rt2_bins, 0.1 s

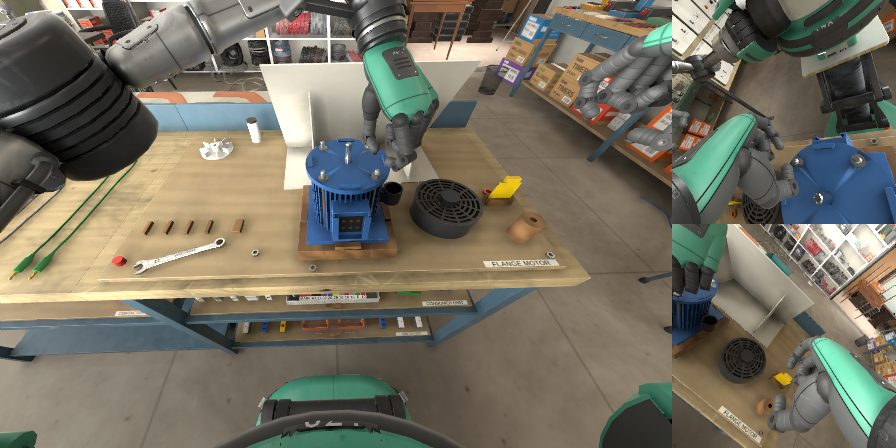R 382 -328 276, 1 0 -100, 99 17 1, 24, tips 16 20 106, 17 74 107, 7 43 74, -10 40 66, -21 39 60. L 427 -83 210, 0 0 -100, 89 45 0, 11, tips 18 -28 107, 18 -65 108, 6 -44 73, -10 -41 64, -22 -40 56. Base. Head -2 43. Camera 144 -3 412, 63 -2 -78, -3 -100 0

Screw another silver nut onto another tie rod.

0 128 128 128 128 128 128 192 128 129 128 129 127 128 128 128 128 128 128 128 128 128 128 128 128 128 128 128 128 225 128 128 128 128 128 128 128 128 129 128 128 128 128 128 129 128 128 128 128 128
